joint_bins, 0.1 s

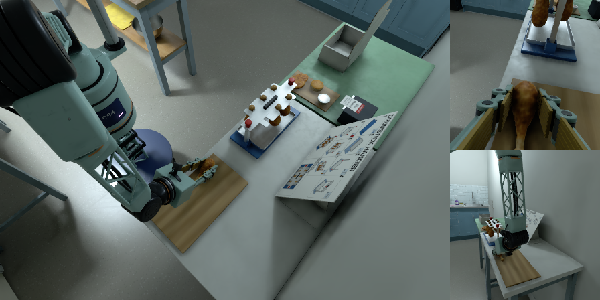R joints 15 55 119 67 54 7, 648 98 39, -5 79 -61, 100 6 0, 42. Torso joints 224. Base. Camera 982 -157 956, -32 35 -88, 74 67 -1

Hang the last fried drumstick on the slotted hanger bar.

128 125 129 127 129 130 49 128 128 128 128
